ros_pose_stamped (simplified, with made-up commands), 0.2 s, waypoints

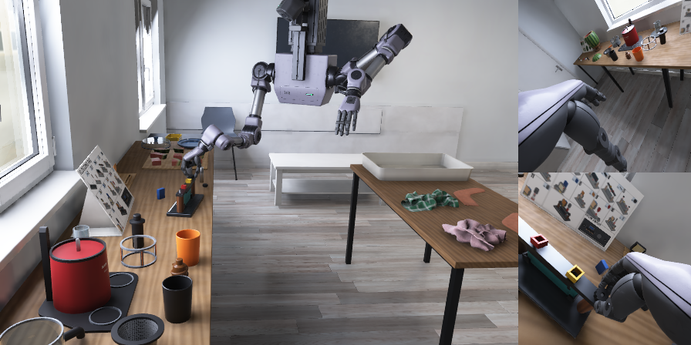R 553 -352 119, 0 2 -100, 47 -88 -1, 19, tips 15 29 124, 22 64 125, 5 62 125, -12 41 58, -27 39 53. L 517 347 406, 0 0 -100, -100 0 0, 96, tips 15 12 123, 26 -105 124, 5 -106 125, -16 -106 122, -40 -102 103. Base. Camera 2310 772 743, -88 -39 -28, -41 91 3
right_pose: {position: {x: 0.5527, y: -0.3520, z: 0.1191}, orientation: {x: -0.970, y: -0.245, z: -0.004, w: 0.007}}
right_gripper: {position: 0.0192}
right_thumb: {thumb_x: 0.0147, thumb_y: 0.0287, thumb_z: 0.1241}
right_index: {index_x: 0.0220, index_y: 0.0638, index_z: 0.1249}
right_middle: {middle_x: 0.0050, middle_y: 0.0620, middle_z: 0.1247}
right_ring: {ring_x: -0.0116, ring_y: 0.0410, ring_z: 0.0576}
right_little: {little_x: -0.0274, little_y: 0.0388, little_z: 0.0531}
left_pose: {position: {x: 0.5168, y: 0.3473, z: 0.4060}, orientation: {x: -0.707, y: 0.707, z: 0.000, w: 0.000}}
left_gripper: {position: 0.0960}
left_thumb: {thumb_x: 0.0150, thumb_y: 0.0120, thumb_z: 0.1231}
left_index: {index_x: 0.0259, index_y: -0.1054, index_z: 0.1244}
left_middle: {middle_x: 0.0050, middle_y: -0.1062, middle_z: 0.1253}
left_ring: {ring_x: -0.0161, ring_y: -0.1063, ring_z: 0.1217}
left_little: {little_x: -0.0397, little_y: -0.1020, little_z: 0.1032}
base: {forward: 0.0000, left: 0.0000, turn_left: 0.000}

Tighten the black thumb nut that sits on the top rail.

right_pose: {position: {x: 0.5540, y: -0.3525, z: 0.1192}, orientation: {x: -1.000, y: 0.014, z: 0.002, w: 0.002}}
right_gripper: {position: 0.0043}
right_thumb: {thumb_x: 0.0165, thumb_y: 0.0415, thumb_z: 0.1202}
right_index: {index_x: 0.0213, index_y: 0.0583, index_z: 0.1233}
right_middle: {middle_x: 0.0050, middle_y: 0.0591, middle_z: 0.1238}
right_ring: {ring_x: -0.0115, ring_y: 0.0419, ring_z: 0.0558}
right_little: {little_x: -0.0274, little_y: 0.0397, little_z: 0.0514}
left_pose: {position: {x: 0.5170, y: 0.3470, z: 0.4062}, orientation: {x: -0.707, y: 0.707, z: 0.000, w: 0.000}}
base: {forward: 0.0002, left: 0.0000, turn_left: 0.000}
